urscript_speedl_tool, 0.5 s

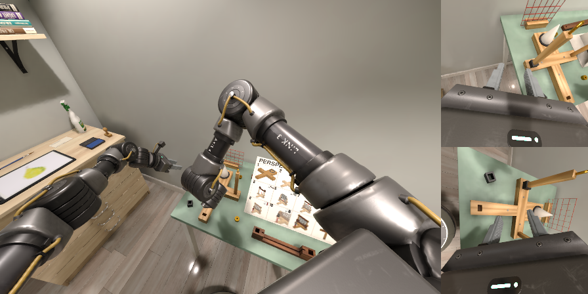R -57 568 384, -15 81 57, -2 -58 81, 52. L -234 572 551, 53 70 48, 67 0 -74, 43. Base. Head -23 39. Camera 1521, 0 63 78, 100 0 0

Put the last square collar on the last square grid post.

speedl(in_tool([0.023, -0.016, 0.025, -0.01, -0.02, -0.71]), a=5) # right
rq_move(135) # right
speedl(in_tool([0.000, 0.000, 0.000, 0.00, 0.00, 0.00]), a=5) # left
rq_move(155) # left
set_base([0.000, 0.000, 0.000])
set_head([0.00, 0.00])
